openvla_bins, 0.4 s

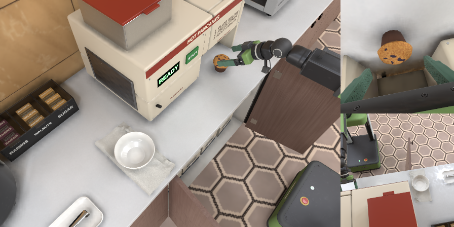R 255 -255 1196, -61 -5 79, -63 65 -43, 108. Camera 953, 1 -55 -84

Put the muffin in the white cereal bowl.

126 129 134 124 133 125 244
